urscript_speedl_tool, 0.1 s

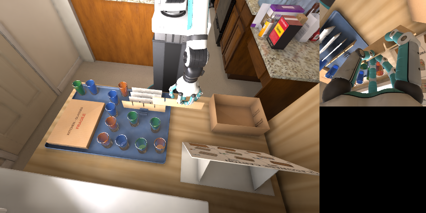R 129 570 424, -1 100 0, -13 0 -99, 4, tips 0 -5 145, 55 -18 147, 7 10 145, -7 10 145, -55 -18 147. Base. Camera 1552, 1 83 56, 100 -2 0

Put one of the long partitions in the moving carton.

speedl(in_tool([0.259, -0.005, 0.002, 0.00, 0.00, 0.00]), a=5)
rq_move(255)
set_thumb([0.000, 0.000, 0.000])
set_index([0.000, 0.000, 0.000])
set_middle([0.000, 0.000, 0.000])
set_ring([0.000, 0.000, 0.000])
set_little([0.000, 0.000, 0.000])
set_base([0.000, 0.000, 0.00])
